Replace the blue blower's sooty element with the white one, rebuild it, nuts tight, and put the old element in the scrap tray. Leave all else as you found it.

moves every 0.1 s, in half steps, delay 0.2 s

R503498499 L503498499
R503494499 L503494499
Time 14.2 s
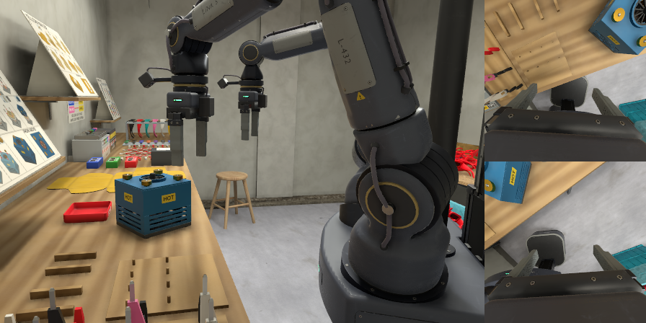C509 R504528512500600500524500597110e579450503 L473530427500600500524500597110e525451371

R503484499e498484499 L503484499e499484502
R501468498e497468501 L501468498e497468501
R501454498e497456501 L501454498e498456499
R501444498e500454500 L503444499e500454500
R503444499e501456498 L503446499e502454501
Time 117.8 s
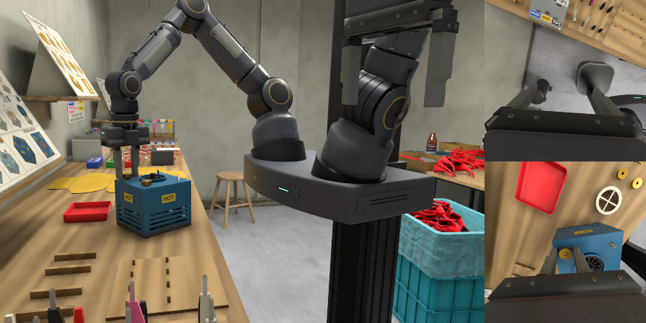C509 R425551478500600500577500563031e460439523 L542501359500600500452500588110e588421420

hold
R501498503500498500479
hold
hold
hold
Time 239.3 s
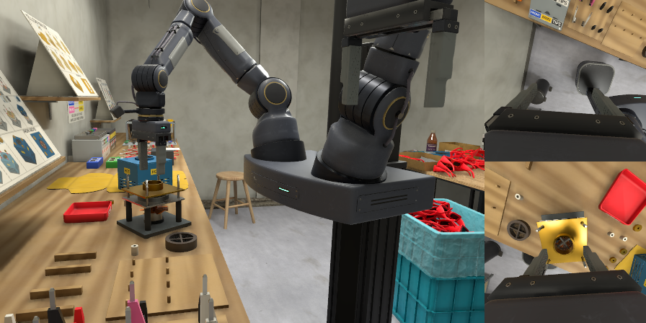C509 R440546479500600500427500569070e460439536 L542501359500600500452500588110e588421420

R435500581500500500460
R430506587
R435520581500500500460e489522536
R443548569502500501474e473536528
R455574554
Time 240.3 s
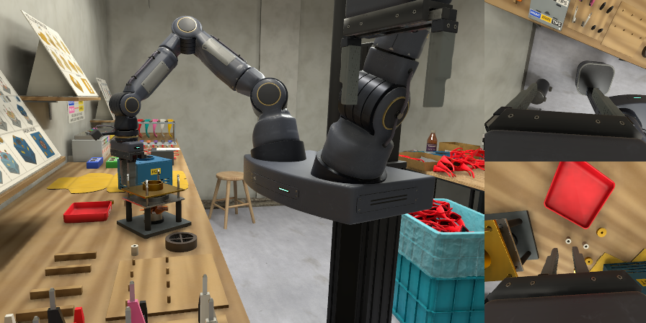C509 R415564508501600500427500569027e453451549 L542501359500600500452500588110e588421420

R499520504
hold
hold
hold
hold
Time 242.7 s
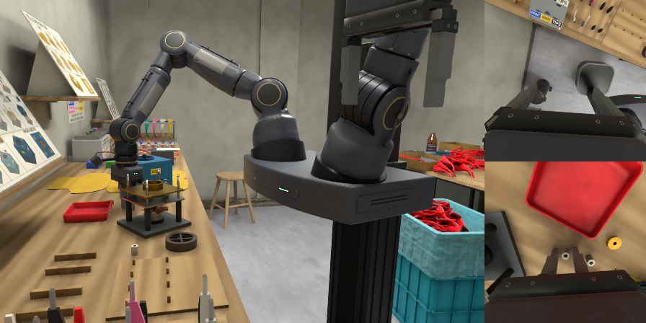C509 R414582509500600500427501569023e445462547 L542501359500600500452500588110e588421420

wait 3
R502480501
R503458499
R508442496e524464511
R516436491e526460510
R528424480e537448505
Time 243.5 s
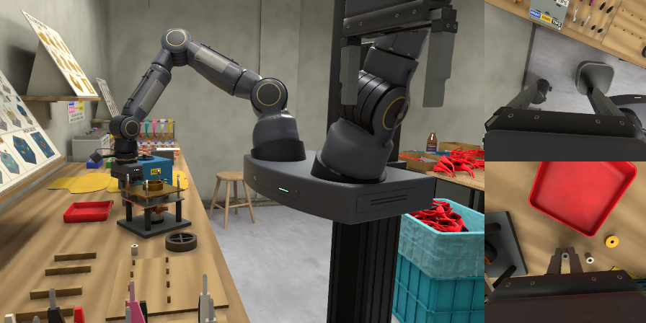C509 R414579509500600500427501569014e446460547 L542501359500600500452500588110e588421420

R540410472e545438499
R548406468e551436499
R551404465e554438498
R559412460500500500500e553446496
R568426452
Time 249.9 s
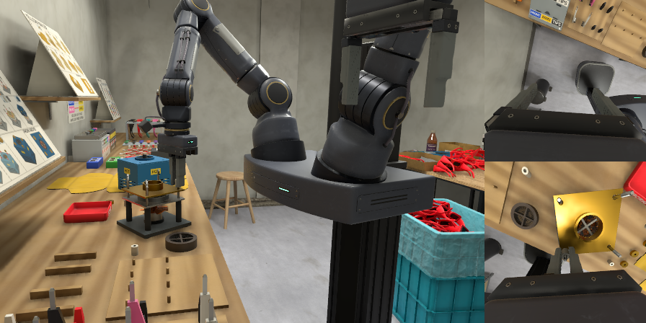C509 R457556478500600500427500569014e460439530 L542501359500600500452500588110e588421420

R501500503
hold
R501500503500500500512
hold
hold
hold
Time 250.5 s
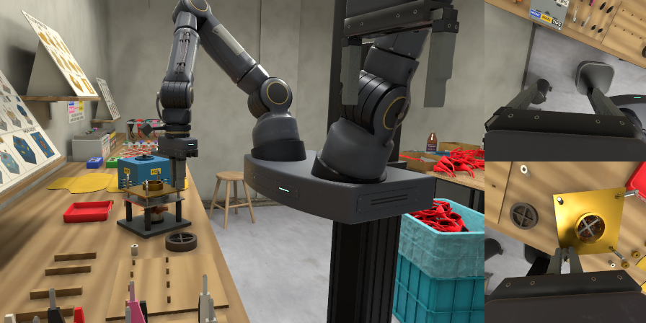C509 R457557478500600500427500569014e459439529 L542501359500600500452500588110e588421420

R502498501
R502482501
R502464501
R501450503
R501446498
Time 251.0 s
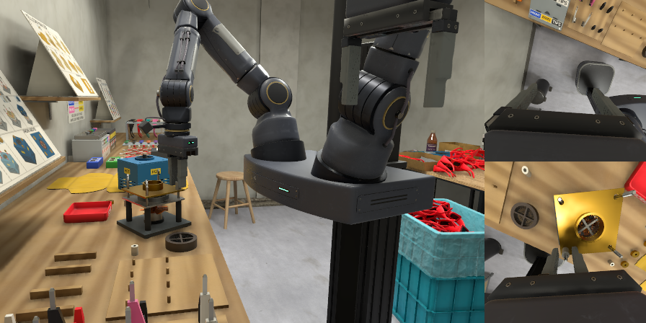C509 R457555478500600500427500569026e460439530 L542501359500600500452500588110e588421420

R493456478
R483472453
R474486425
R468494407
R466508400e456546427
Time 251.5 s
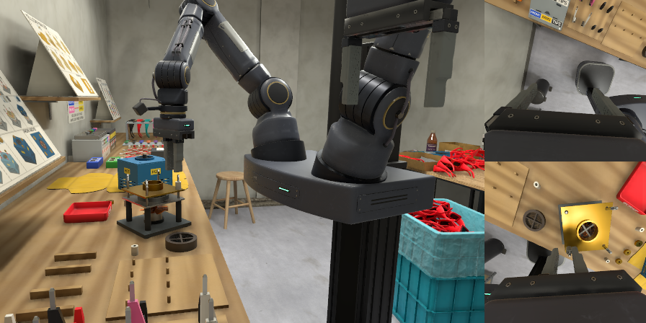C509 R455545472500600500427500569026e464435532 L542501359500600500452500588110e588421419

R466522400
R472546413
R475568423
R478584437
R481590446
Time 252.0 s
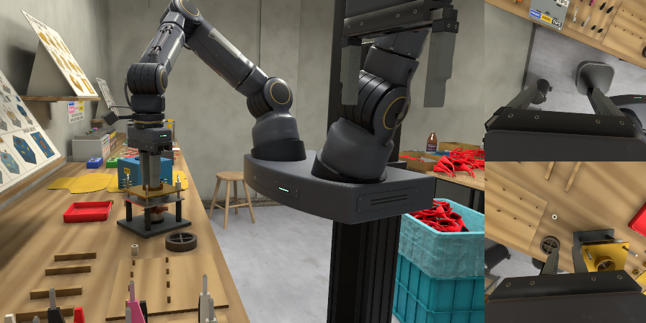C509 R447551447500600500427500569026e454446514 L542501359500600500452500588110e588421420

R486580457
R486568467
R491542478
R495526490
R499510496
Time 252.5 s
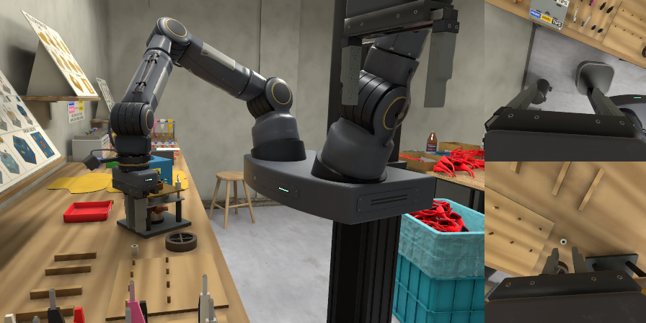C509 R442571435500600500427500569026e449463497 L542501359500600500452500588110e588421420

R500504500
hold
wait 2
R499514502e494514500
R499528502e491524495
R502536501e493528491
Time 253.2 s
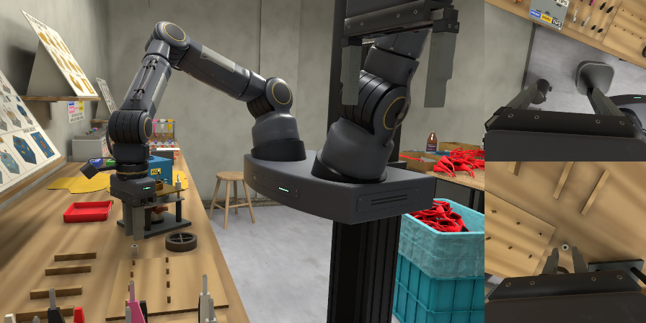C509 R442574433500600500427500569026e449466495 L542501359500600500452500588110e588421420

R500532500
R501526503
R501514503
R501506503
hold
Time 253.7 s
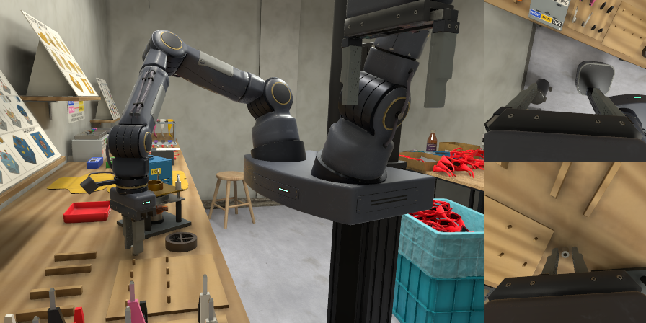C509 R442581433500600500427500569026e447472493 L542501359500600500452500588110e588421420

hold
R501498503500500500474
hold
hold
hold
hold
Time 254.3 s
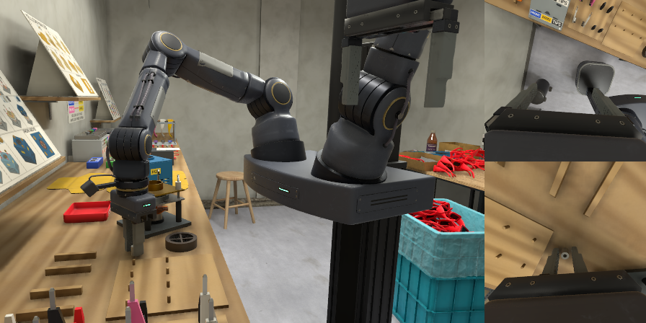C509 R442582433500600500427500569018e447472492 L542501359500600500452500588110e588421420

hold
R501480503
R501458503
R501442504
R500434511
R501416522
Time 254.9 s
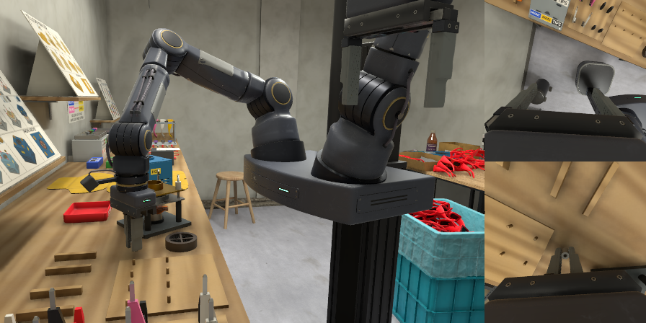C509 R442579433500600500427500569014e448469494 L542501359500600500452500588110e588421420

R502404530
R500392536e515436559
R500398542e517442564
R498414563e518444573
R499436585e521448582
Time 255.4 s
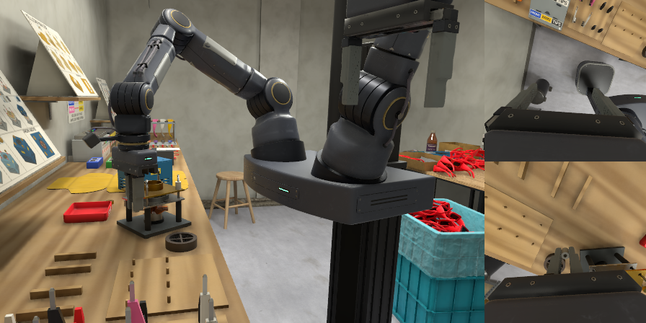C509 R442557439500600500427500569014e451455504 L542501359500600500452500588110e588421420

R500462606
R499486614
R499498614
R499500614
R500500613
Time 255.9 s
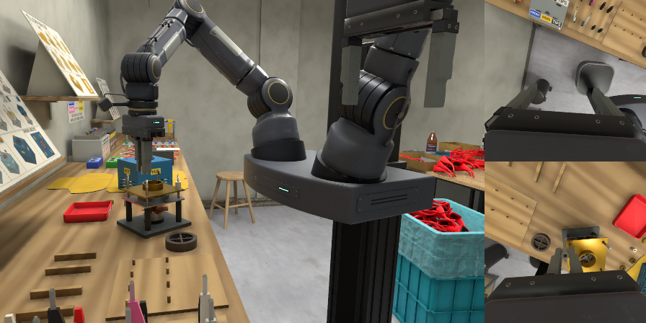C509 R441543460500600500427500569014e457442525 L542501359500600500452500588110e588421420

R498498610
R498498593
R500500577
R500504547
R501506522
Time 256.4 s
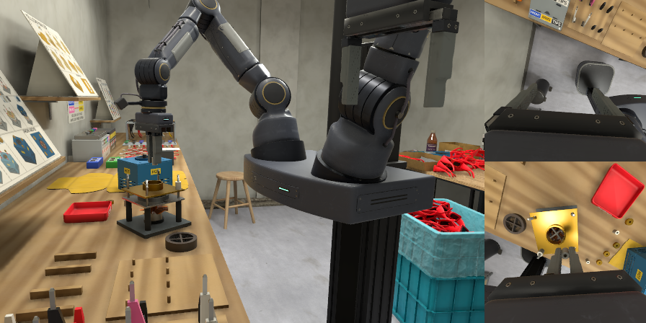C509 R440543488500600500427500569014e466435543 L542501359500600500452500588110e588421419

R502504507
hold
hold
hold
hold
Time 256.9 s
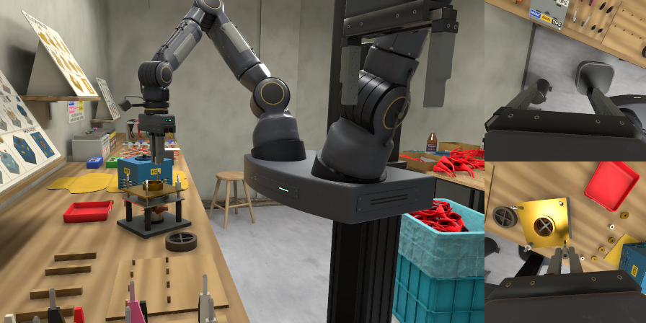C509 R440544494500600500427500569014e469434546 L542501359500600500452500588110e588421419

R500500500
R502504501
R502508501
R504508501
R504508501e492508504
R501510503
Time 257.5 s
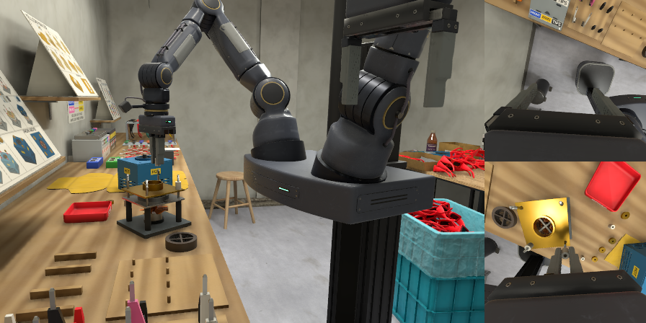C509 R440545494500600500427500569014e468434546 L542501359500600500452500588110e588421419

R501512503
R501512503
R502510501
R502510501
R502510501
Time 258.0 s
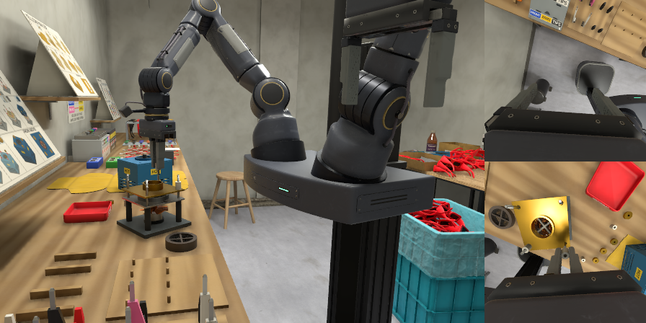C509 R441548494500600500427500569014e466436546 L542501359500600500452500588110e588421420

R502512501
R502512501
R501512503
R501510503
R502510501
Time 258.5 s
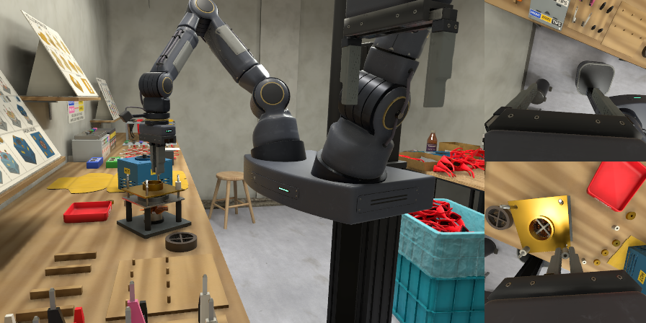C509 R441551494500600500427500569014e464437545 L542501359500600500452500588110e588421420

R502510501
R502498501
hold
hold
hold
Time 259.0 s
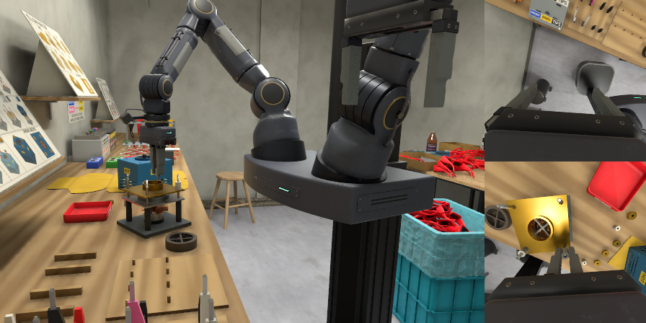C509 R440552494500600500427500569014e463438545 L542501359500600500452500588110e588421419

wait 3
R502500501
hold
R504500501
R506500500
hold
R504502499
R504506501
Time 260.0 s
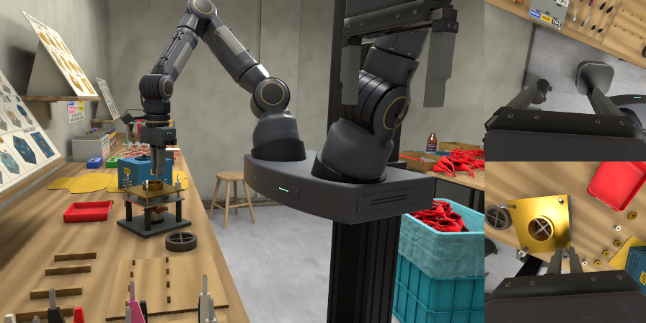C509 R441552494500600500427500569014e463438545 L542501359500600500452500588110e588421420

R502508501
R502510501
R502512501
R502512501
R502512501
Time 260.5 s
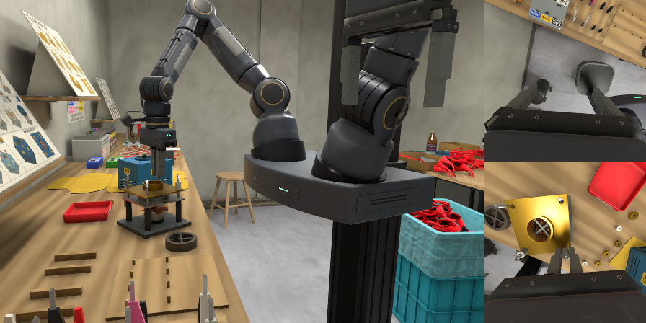C509 R441554494500600500427500569014e462438544 L542501359500600500452500588110e588421420

R502510501
R502510501
R502506501
hold
hold
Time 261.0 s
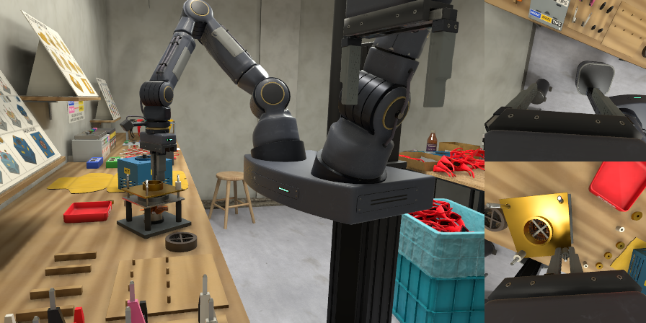C509 R441557494500600500427500569014e461440543 L542501359500600500452500588110e588421420

R502500501500500500512
hold
hold
hold
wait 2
R501492503
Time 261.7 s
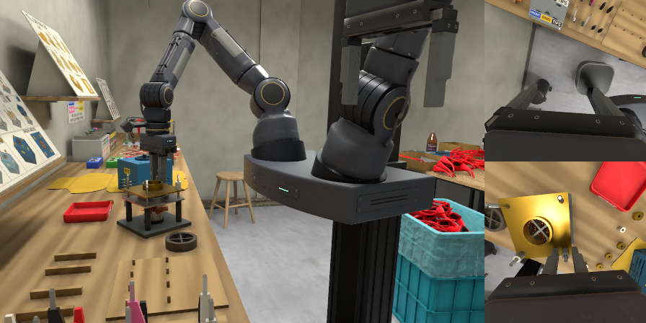C509 R441557494500600500427500569026e460440543 L542501359500600500452500588110e588421420

R501476503
R501458503
R502448501
R503452510
R509462529
R514486550
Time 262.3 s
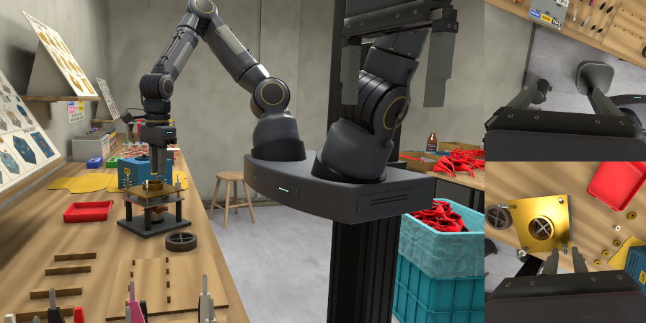C509 R441550494500600500427500569026e465437545 L542501359500600500452500588110e588421420

R517522564
R519554571
R519572571
R520578569
R519578566e467532514
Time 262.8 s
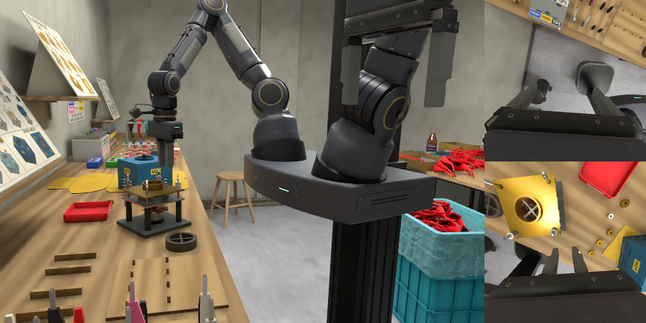C509 R444551506500600500427500569026e471434551 L542501359500600500452500588110e588421419

R517570557e466532511
R516560550e469530508
R512544536
R507526522
R504512512
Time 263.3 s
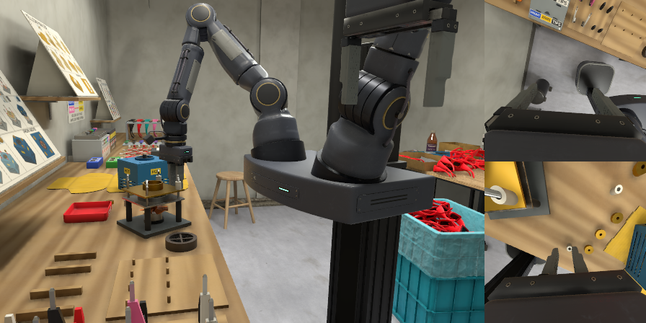C509 R448570522500600500427500569026e463441554 L542501359500600500452500588110e588421419

R502504507
hold
hold
hold
R499514502
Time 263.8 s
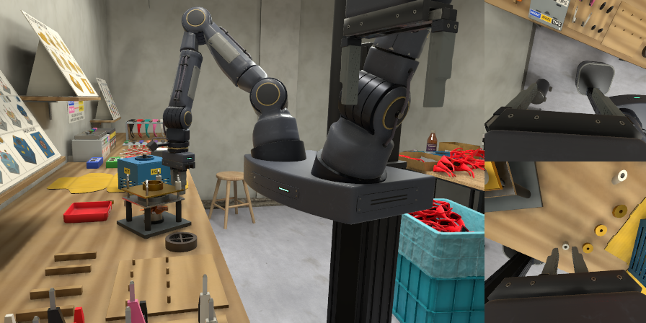C509 R449574525500600500427500569026e461443554 L542501359500600500452500588110e588421419

R499530502
R499538502
R500532500
R502522501
R502514501
hold
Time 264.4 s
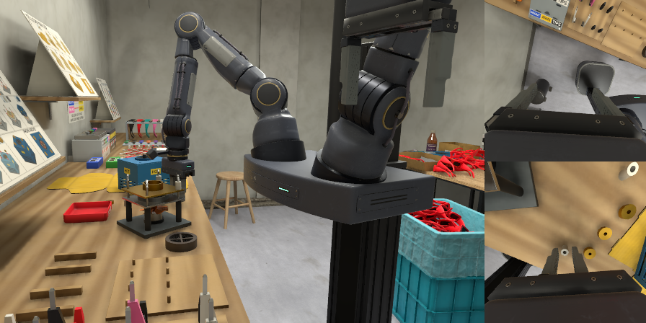C509 R448580525500600500427500569026e455448551 L542501359500600500452500588110e588421419

R502502501
hold
R502500501500500500474
hold
hold
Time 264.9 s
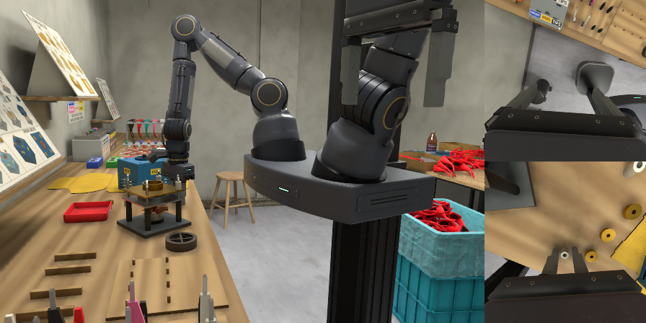C509 R448582525500600500427500569026e454450550 L542501359500600500452500588110e588421419

hold
hold
hold
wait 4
R502480501
R502458501
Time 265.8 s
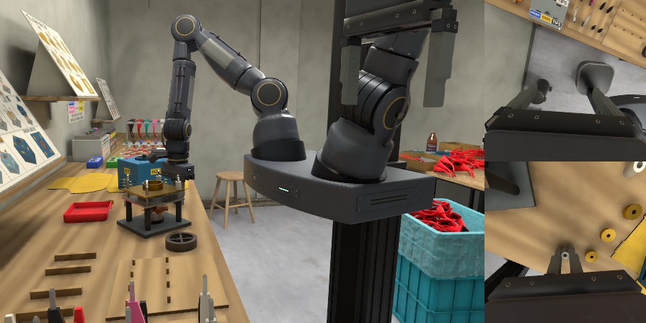C509 R448582525500600500427500569014e454450550 L542501359500600500452500588110e588421419

R498442493
R493436485
R486424469
R479412458
R475406451
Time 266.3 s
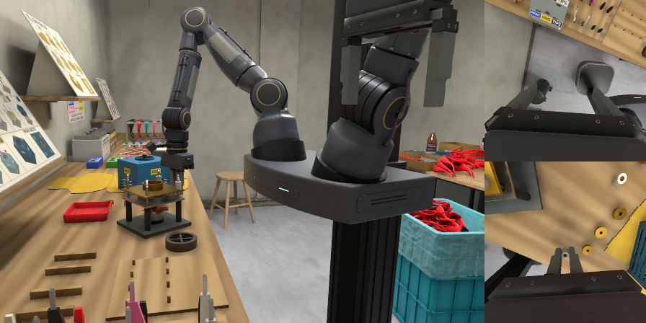C509 R448572524500600500427500569014e461442553 L542501359500600500452500588110e588421420

R475404446
R470414436
R465428426
R457452412e469514474
R452474404e447528464
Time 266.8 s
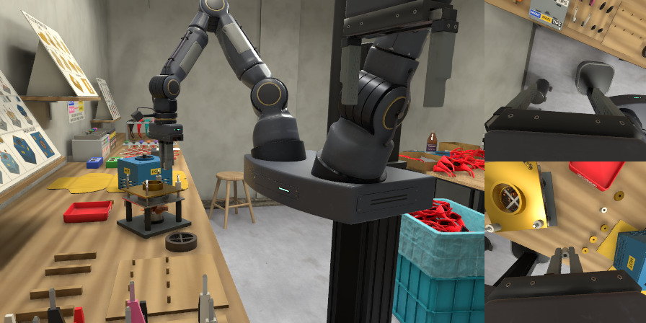C509 R441549511500600500427500569014e473433553 L542501359500600500452500588110e588421419

R448492402e437536452
R450498403e439536444
R461500420e454532451
R471500439
R483502464
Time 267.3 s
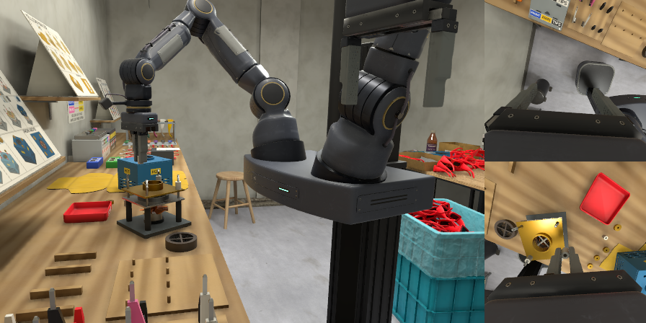C509 R429543487501600500427500569014e461439542 L542501359500600500452500588110e588421419

R491504484
R497504497
hold
hold
hold
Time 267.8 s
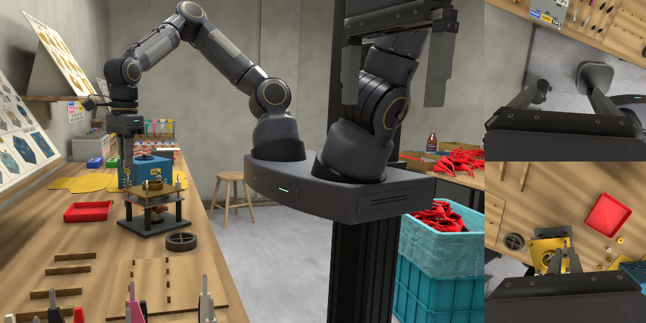C509 R425544477500600500427500569014e456443536 L542501359500600500452500588110e588421420

hold
R502502501
R503506503
R503508503
R504508506
R503510503
R503510503
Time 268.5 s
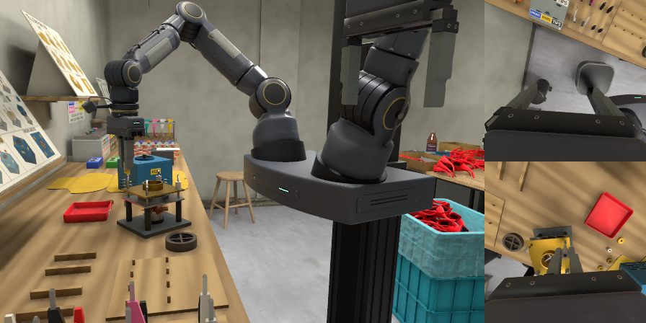C509 R425545477500600500427500569014e456444536 L542501359500600500452500588110e588421420

R502510501
R502510501
R502510501
R501510503
R501512503
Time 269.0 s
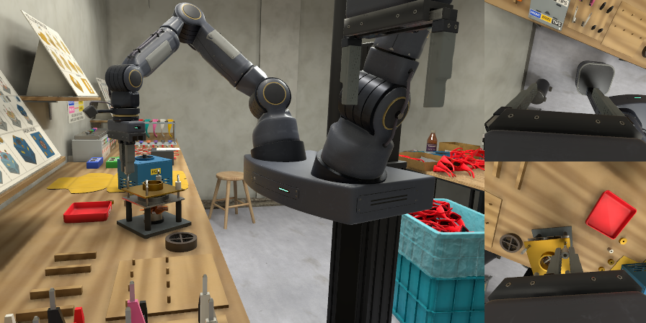C509 R425548478500600500427500569014e455445535 L542501359500600500452500588110e588421420

R501512503
R500510500
R500510500
R502510501
R502510501
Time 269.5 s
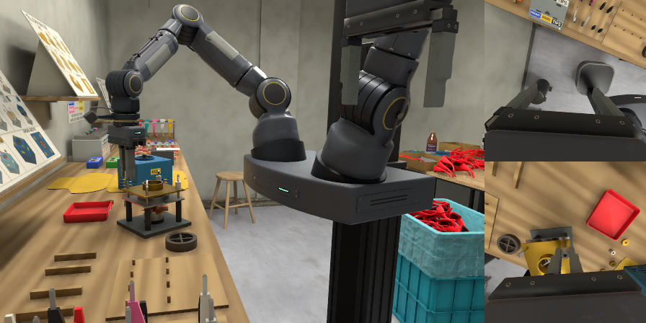C509 R425551478500600500427500569014e454446534 L542501359500600500452500588110e588421420

R502510501
R502512501
R501512503
R501510503
R501510503
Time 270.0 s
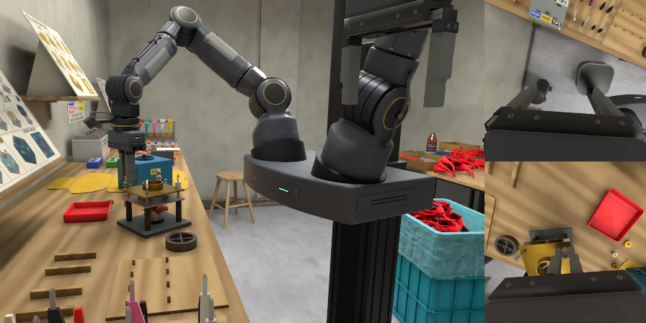C509 R425554478500600500427500569014e452447533 L542501359500600500452500588110e588421420

R501510503
R502508501
R502504501
hold
hold
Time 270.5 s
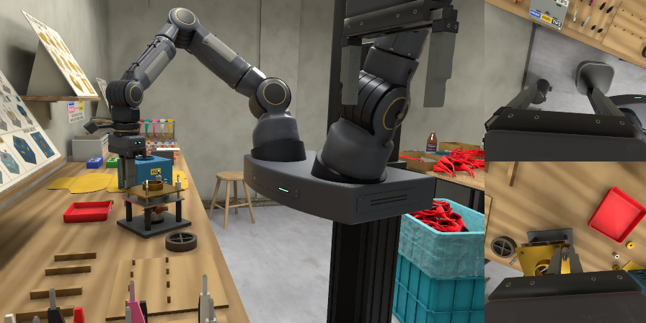C509 R425557478500600500427500569014e451449533 L542501359500600500452500588110e588421420

R502498501500500500512
hold
hold
hold
R501496503
R501482503
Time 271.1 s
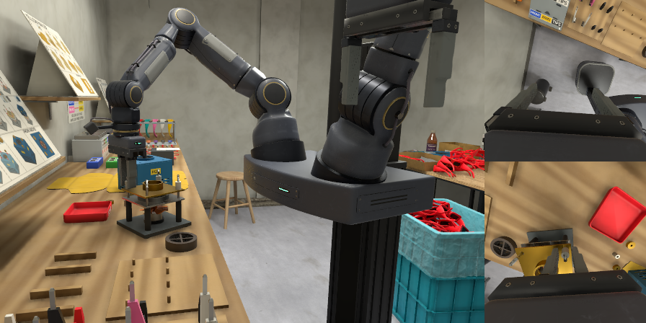C509 R425557478500600500427500569026e451449533 L542501359500600500452500588110e588421420

R501464503
R502452501
R501448504
R494458521
R484472543e514490537
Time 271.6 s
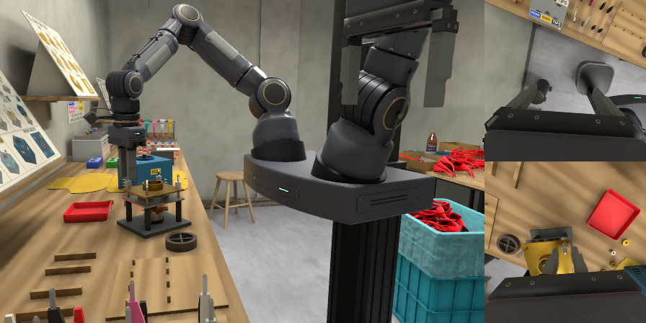C509 R425550478500600500427500569026e454446534 L542501359500600500452500588110e588421420

R475498568
R470522583
R471544585
R473558582
R475566576
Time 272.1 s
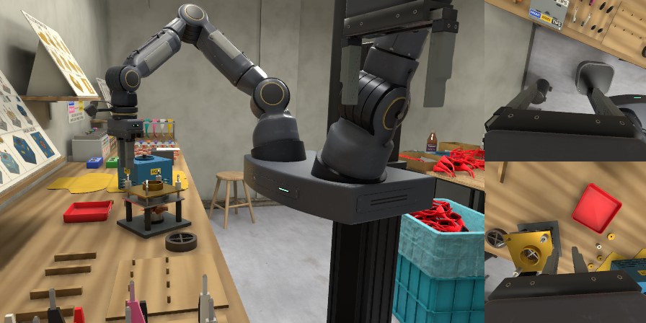C509 R419548492500600500427500569026e457444543 L542501359500600500452500588110e588421420

R472568577
R474566578
R474560571499500502500
R479554563e485536531
R484542550e488532528
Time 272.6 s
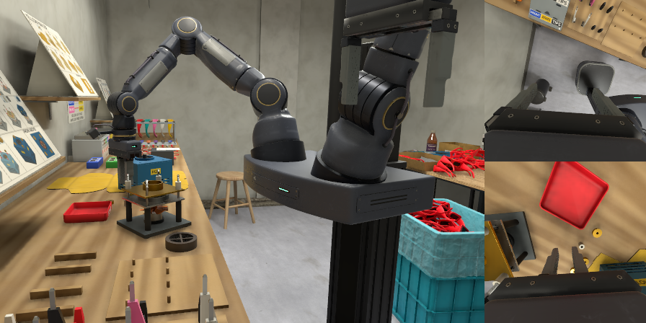C509 R412565511500600500427500569026e453451550 L542501359500600500452500588110e588421420

R488526532
R494512517
R500504506
R501500503
hold
